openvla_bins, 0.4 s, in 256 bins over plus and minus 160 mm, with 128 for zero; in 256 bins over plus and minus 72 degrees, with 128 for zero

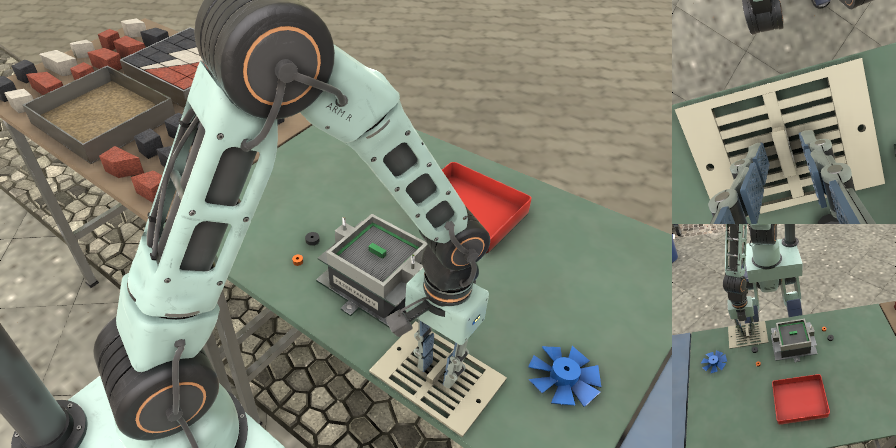R 157 217 908, 5 73 68, -75 -42 51, 34. Base. Camera 812, -6 -73 -68

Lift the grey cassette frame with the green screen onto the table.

124 93 101 129 147 146 137 128 128 128
